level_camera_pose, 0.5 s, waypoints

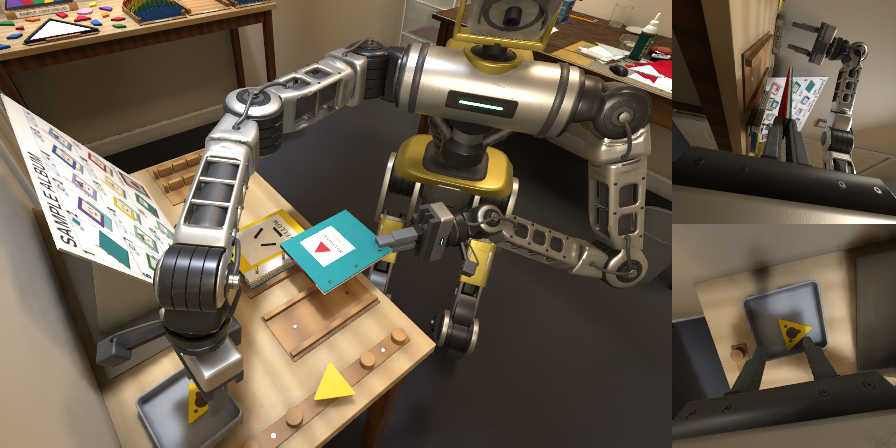R -152 518 217, -12 99 -10, -66 0 75, 52. L 102 513 474, -95 0 -32, 0 -100 0, 7. Base. Camera 582, 3 70 71, 100 -4 0
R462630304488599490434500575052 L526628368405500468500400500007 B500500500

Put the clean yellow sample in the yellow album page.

R489629309495600496436500577066 L526628368405500468500400500000
